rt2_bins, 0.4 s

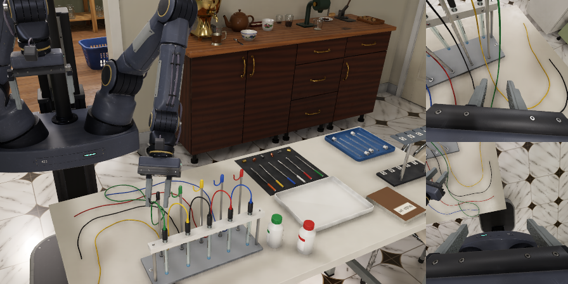R 377 -30 1161, 0 0 -100, 0 -100 0, 110. L 514 201 892, 60 -27 -75, -40 -92 1, 36. Camera 1388 21 1573, -81 31 -49, 35 94 2

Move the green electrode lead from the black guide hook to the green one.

0 128 128 128 128 128 128 0 131 126 124 128 127 128 173
